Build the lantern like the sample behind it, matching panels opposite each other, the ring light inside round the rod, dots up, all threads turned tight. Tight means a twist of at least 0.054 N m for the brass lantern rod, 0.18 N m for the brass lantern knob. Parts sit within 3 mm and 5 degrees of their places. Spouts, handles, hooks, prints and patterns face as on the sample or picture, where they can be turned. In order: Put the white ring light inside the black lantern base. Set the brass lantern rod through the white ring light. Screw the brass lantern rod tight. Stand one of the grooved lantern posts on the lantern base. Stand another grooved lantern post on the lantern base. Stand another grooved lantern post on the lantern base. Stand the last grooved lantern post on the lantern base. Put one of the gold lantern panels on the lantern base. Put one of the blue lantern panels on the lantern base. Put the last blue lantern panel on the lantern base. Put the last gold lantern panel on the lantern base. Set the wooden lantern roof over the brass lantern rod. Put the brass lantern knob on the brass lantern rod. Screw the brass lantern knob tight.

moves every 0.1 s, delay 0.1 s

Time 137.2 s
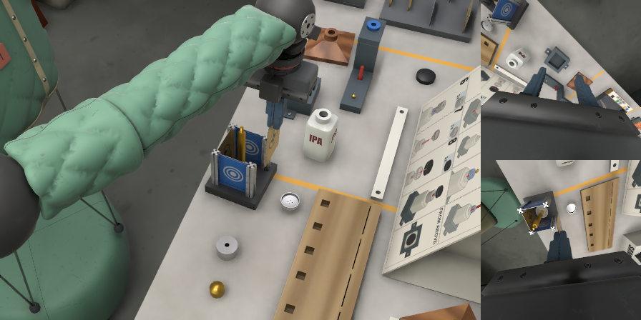C551 R510719446497600491591499459000e427650358 L517711507500600500486500599056e498673630

R487504510
R495507503
hold
R499500499
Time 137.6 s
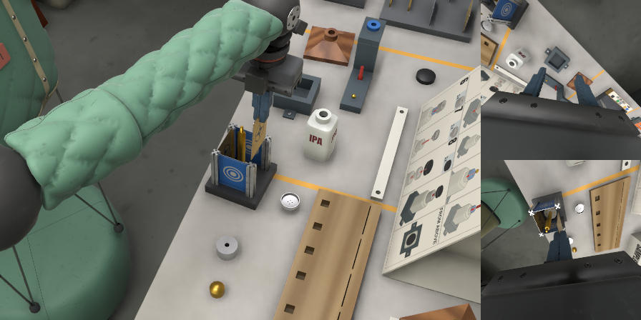C551 R507721449496600491591500458000e428650358 L517711506500600500486500599056e498673630

R498498500
hold
hold
hold
hold
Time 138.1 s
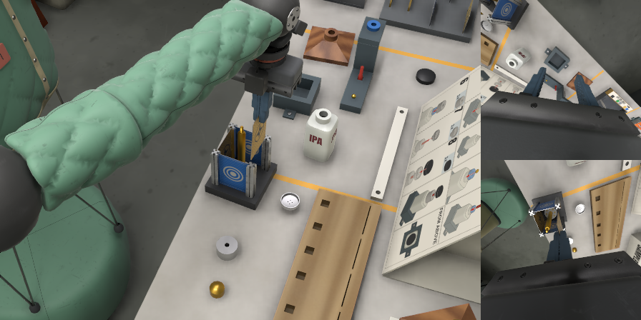C551 R507721449496600491591500458000e428650358 L517711507500600500486500599056e498673630

R499500500
R500502501
R500503502
R500503501
R499503500
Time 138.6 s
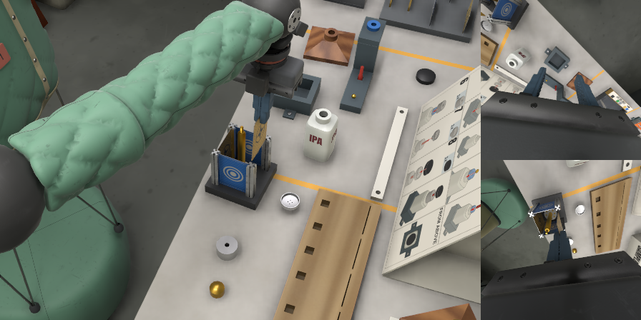C551 R508722450496600491591500458000e429650359 L517711507500600500486500599056e498673630

R499502501
R500501502
R500502501
R499502500
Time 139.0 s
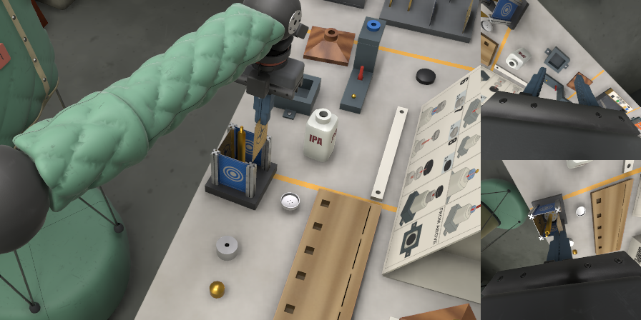C551 R508724450496600491591500458000e430651359 L517711506500600500486500599056e498673630

R498502499
R498501499
hold
R499499499
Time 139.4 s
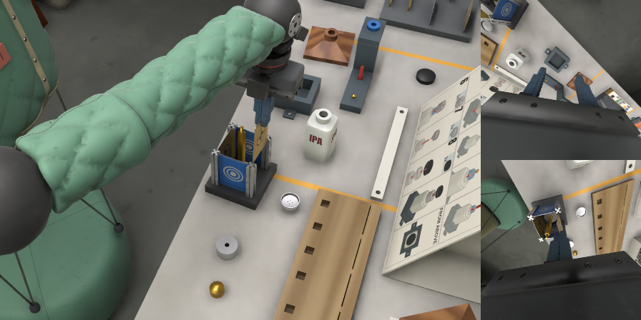C551 R508725450496600491591500458000e430652359 L517711506500600500486500599056e498673630

hold
hold
R498500498503500499500
R497501496505500498500
R496504495506500497500
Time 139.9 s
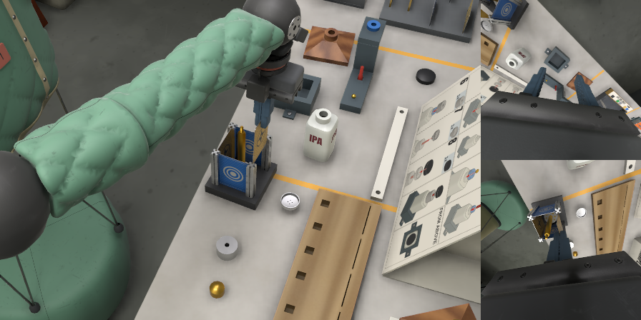C551 R508726450497600495591500458000e428654356 L517711507500600500486500599056e498673630

R496508496505500497500
R498519497504500498500e502514494
R499528499
R499533500
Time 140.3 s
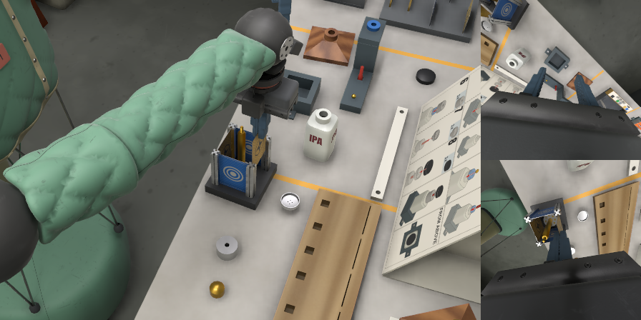C551 R507734448500600500591500458000e427658352 L517711507500600500486500599056e498673630

R499532500
R499524499
R498514499
R498506500
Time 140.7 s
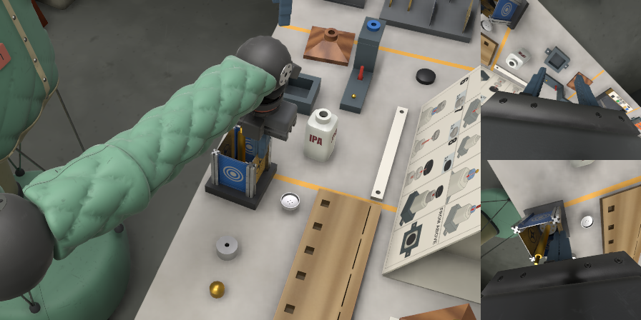C551 R507745448500600500591500458000e429663352 L517711506500600500486500599056e498673630

hold
hold
hold
R499500499500500500517
hold
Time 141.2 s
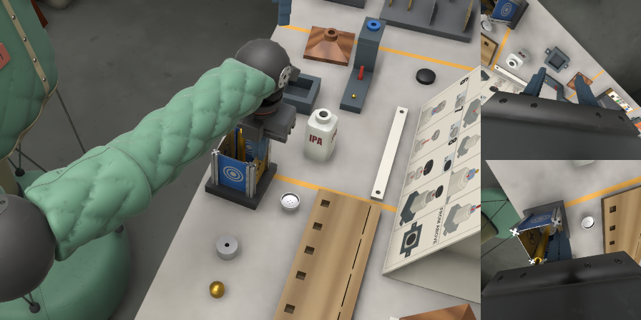C551 R507746449500600500591500458000e430664352 L517711507500600500486500599056e498673630

hold
hold
hold
hold
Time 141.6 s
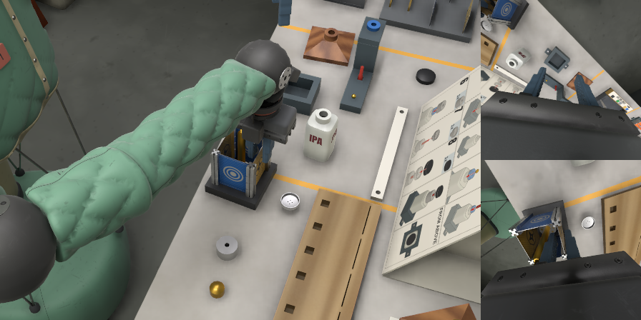C551 R507746448500600500591500458017e430664352 L517711506500600500486500599056e498673630

hold
hold
R499493500 L502502503500501500494
R499487499e500496502 L506506508500502500500
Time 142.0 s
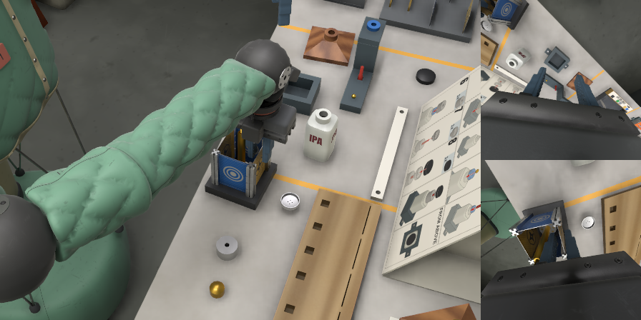C551 R507746448500600500591500458017e430664352 L517711507500600500486500599056e498673630

R498478495e496493501 L511513516500505500500
R498472489e492494496 L517519522500507500500
R498471477e485497489 L522524527500508500500
R497473465e479499484 L524527530500509499500
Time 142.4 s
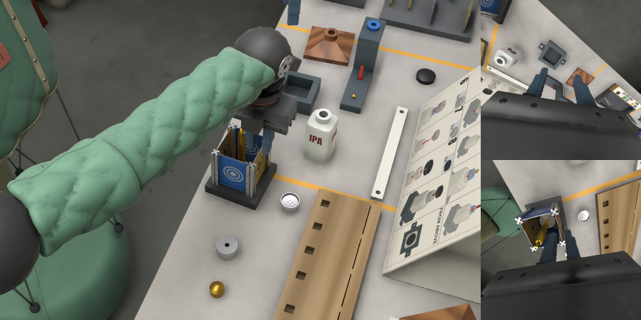C551 R507734443500600500591500458017e424660349 L525720516500600500496500600050e495681638

R493476458e474502481 L524528531500509499500
R489476457e472503480 L525528532501509500500
R484478459e471504480 L525528531501509500500
R480478461e469503481 L524528530500509499500
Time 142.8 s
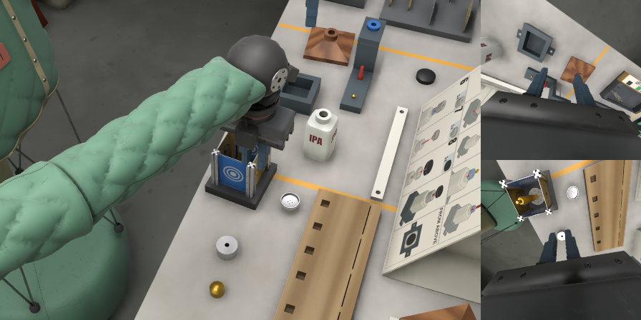C551 R503725425500600500591500458017e409660340 L536733530500600500510500599050e490689647

R476477462e467504481 L524529531500509499500
R473478464e466505482 L522528529500509500500
R472478465e467505484 L518525523500507500500
R472480465e467507485 L514522518500505499500
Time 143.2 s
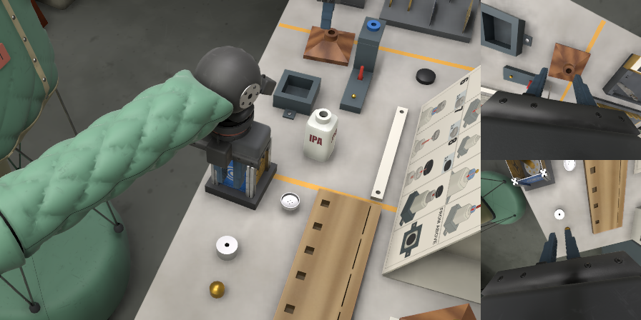C551 R493717411501600500591500458017e396660333 L546745542500600499522501598050e487695653

R474483468e471508487 L508517510
R477488473e475508489 L503511503
R484495482 L500504500
R491501490 L499500500500501500500
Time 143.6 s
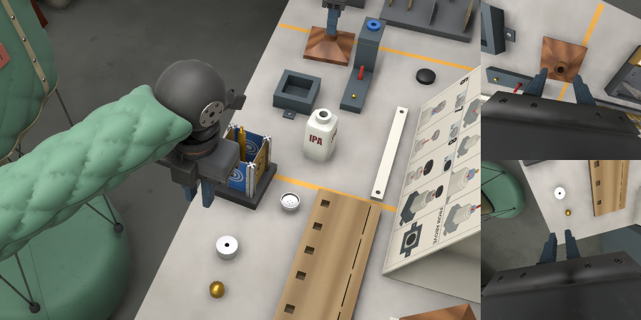C551 R482710398501600500591500458017e378664326 L549752546500600499525500597050e485698655

R496502496 L499499500
R498500499
hold
hold
hold
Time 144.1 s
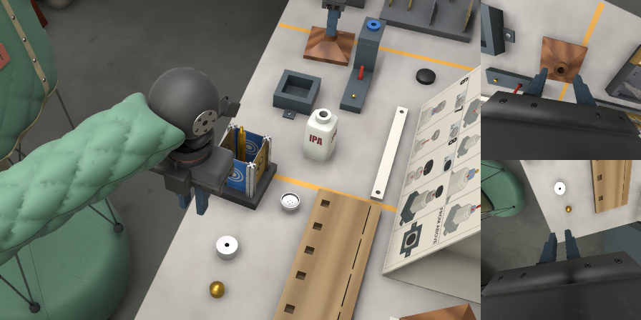C551 R481711397500600500591500458017e377665325 L549752545500600499526501597050e485698655

hold
L498502500
L498506500
L498511500
L499515500
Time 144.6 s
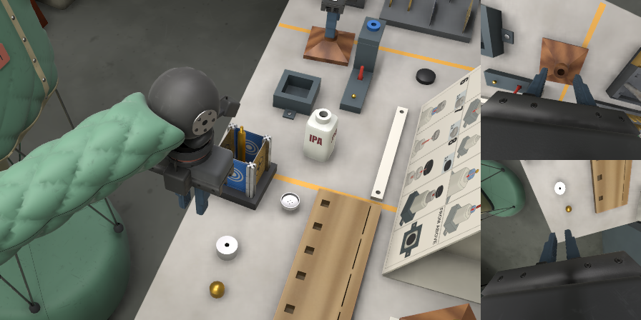C551 R481711397500600500591500458017e377665325 L549755545500600499526501597050e485700655

L499513500
L499508500
L499503500
hold
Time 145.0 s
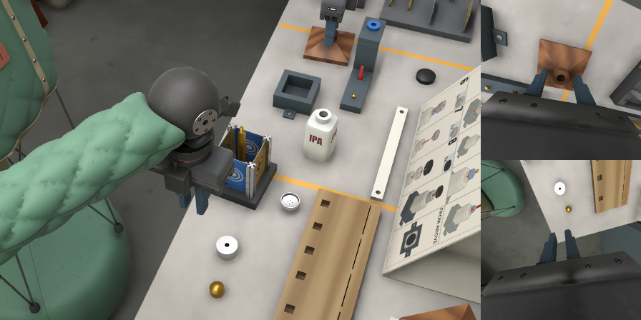C551 R481711397500600500591500458017e377665325 L549760546500600499526501597050e485701655

hold
hold
hold
L499498499
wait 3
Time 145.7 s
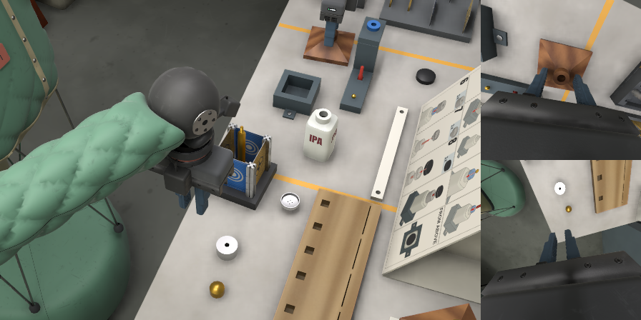C551 R481711397500600500591500458017e377665325 L549760545500600499526501597050e485701655

L498498500500500500460
L499498500501500500460
L499499500501500500460
L499499500500500500469
hold
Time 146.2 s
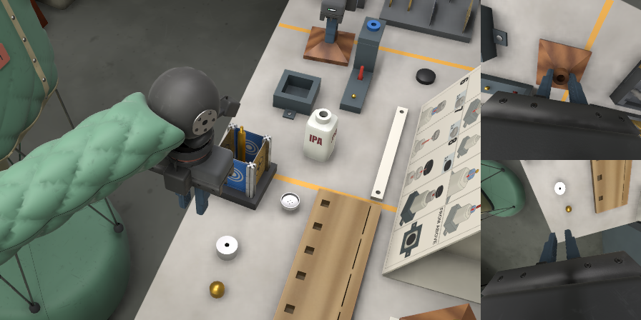C551 R481711397500600500591500458017e377665325 L549760545500600500526500597029e485701655

L499499500
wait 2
L499493499
L497486497
L493477488e507489491
L487471478500501500500
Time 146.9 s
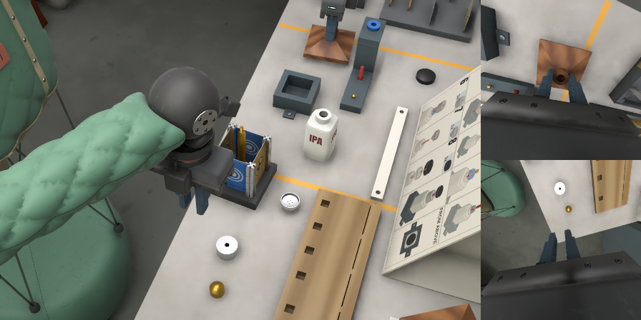C551 R482711397500600500591500458017e377665325 L548757544500600500526500597029e486699654

L482468468500502499500
L479471463500502500500
L478473460500502500500
L478475459500502500500e520486471
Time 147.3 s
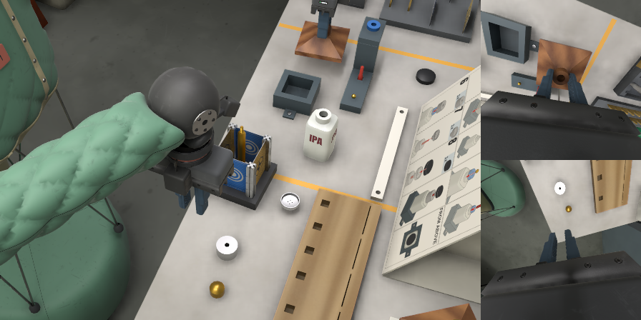C551 R481711397500600500591500458017e377665325 L540744530500600500528500596029e492693645

L477477458500503500500e520485469
L476478458500503500500e520485466
L477479459500502500500
L477479459500502500500
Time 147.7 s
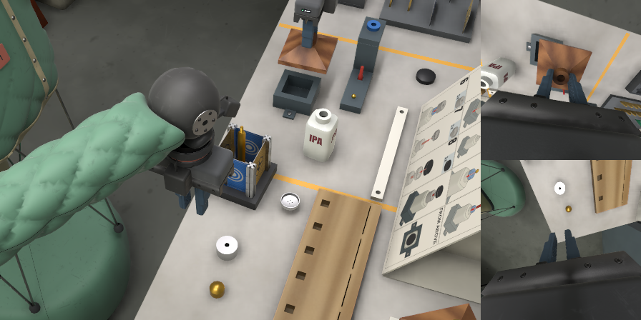C551 R481711397500600500591500458017e377665325 L531735512501600500532499595029e500686632

L476480458499503500500
L476481458499503500500e517488460
L477481459500502500500e515485459
L476481458500502500500e514484457
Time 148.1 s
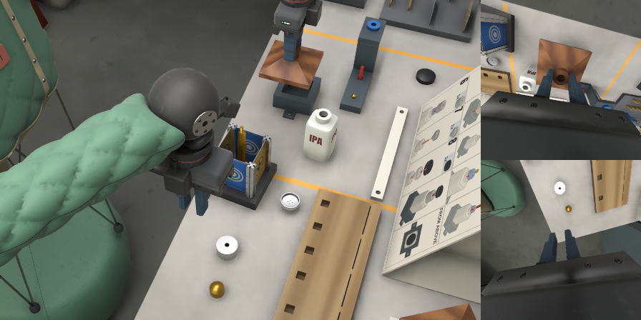C551 R481711397500600500591500458017e377665325 L522728496501600500535500594029e505682621

L477482459500502501500e513488458
L477482458499503500500e512489455
L477484459499503500500e510490456
L477485460500502500500e509490456
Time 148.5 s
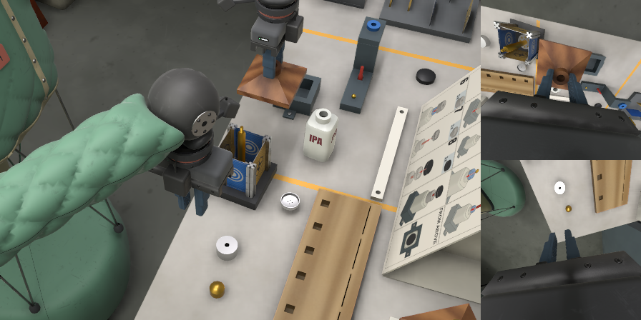C551 R481711396500600500591500458017e377665325 L511720474501600500539500592029e511673598

L477487460500502500500e508491455
L478490462500502500500e506493457
L482496468499502500500e505498463
L486501477499502500500e504502472
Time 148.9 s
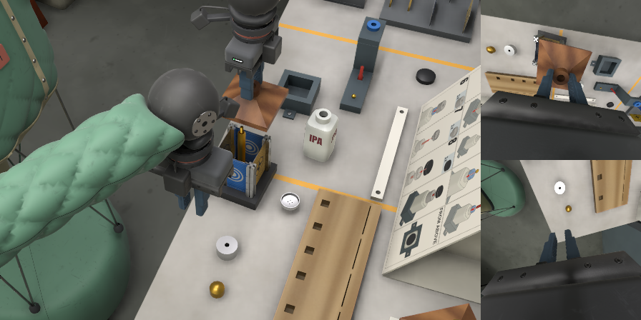C551 R481711396500600500591500458017e377665325 L502715459500600501541499591029e512669584

L492506487
L497509496
L499505501
hold
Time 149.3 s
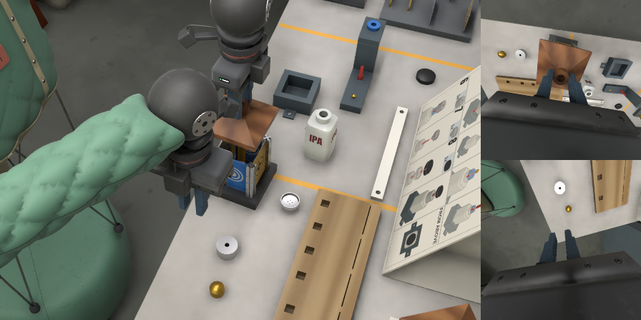C551 R481711397500600500591500458017e378665325 L498719451500600500543500590029e514669577

hold
hold
hold
hold
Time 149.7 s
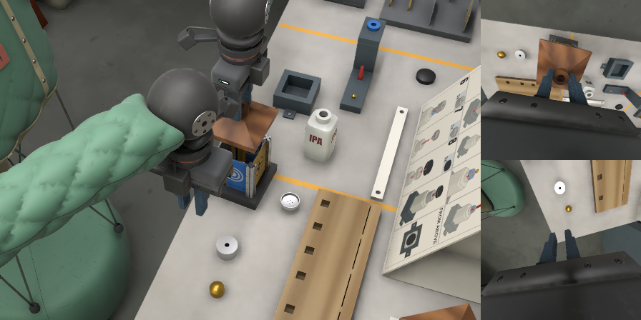C551 R481711396500600500591500458017e377665325 L498719451500600500543500590029e514669577

hold
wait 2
L500499503
hold
hold
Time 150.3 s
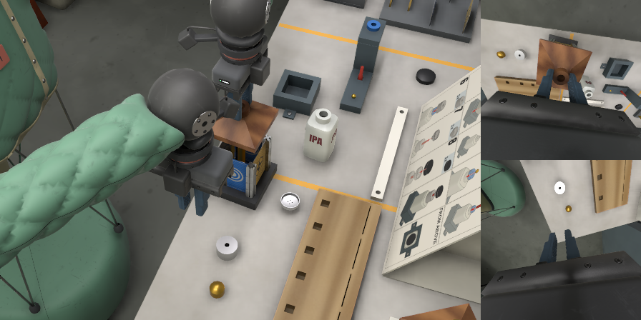C551 R481711397500600500591500458017e377665325 L499719452500600500543500590029e514670577

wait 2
L500499501
L501501501
L501503502
L500504502
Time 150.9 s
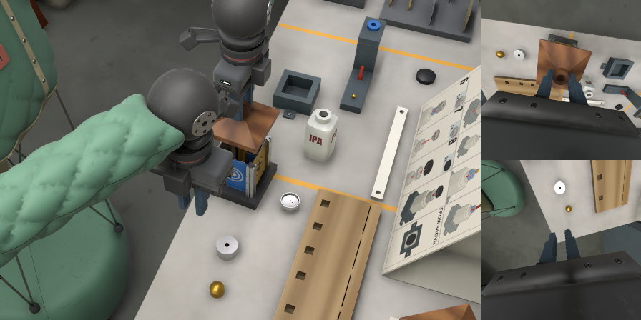C551 R481711396500600500591500458017e377665325 L499720452500600500543500590029e514670577

L499504501
L499504501
L499504501
L500504501
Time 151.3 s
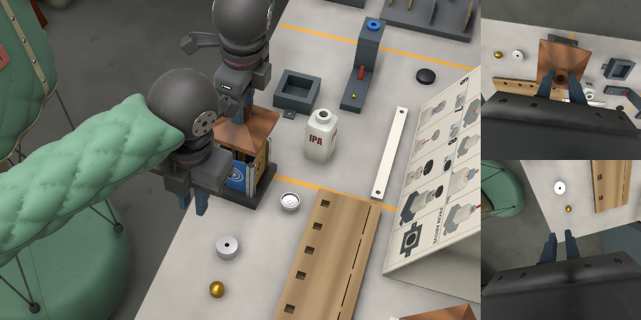C551 R481711397500600500591500458017e377665325 L499722452500600500543500590029e514672577

L500504501
L499503501
L499503501
L499503501
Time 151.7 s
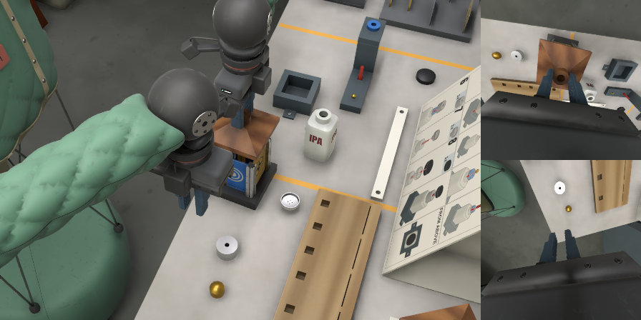C551 R481711397500600500591500458017e377665325 L499725452500600500543500590029e515673577

L499504502
L499504502
L500504501
L500503501
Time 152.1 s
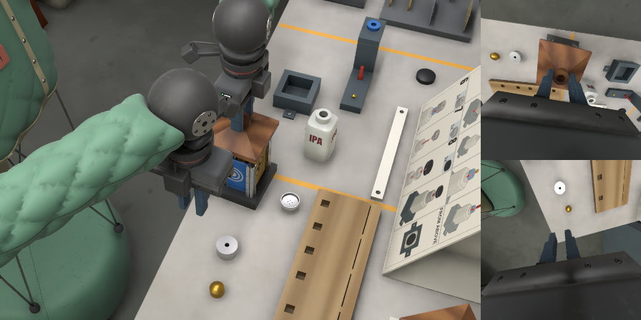C551 R481711397500600500591500458017e377665325 L499727452500600500543500590029e515674577

L499503501
L499504502e501503496
L500505502
L500504502
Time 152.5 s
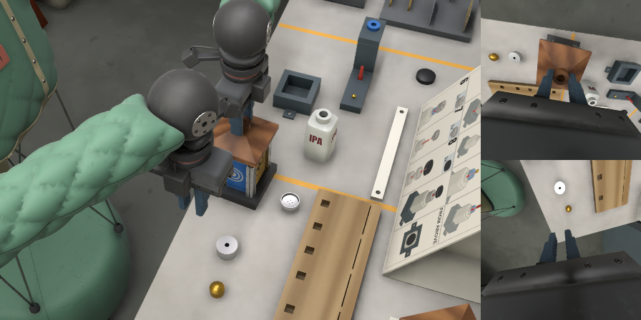C551 R481711396500600500591500458017e377665325 L499729452500600500543500590029e515675577

L500504502
L500505502
L500505502
L499504502
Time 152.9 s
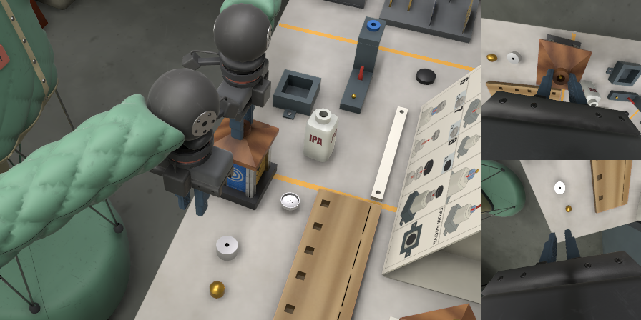C551 R481711396500600500591500458017e377665325 L499732452500600499543501590029e515676577

L499504502
L499504502
L500504502
L500503502
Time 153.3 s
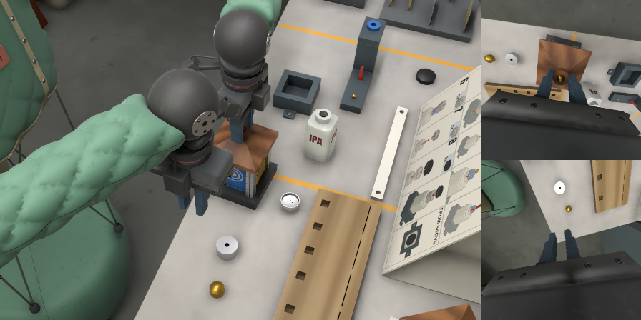C551 R481711397500600500591500458017e377665325 L499734452500600500543500590029e516677577

hold
hold
L500499502500500500517
hold
hold
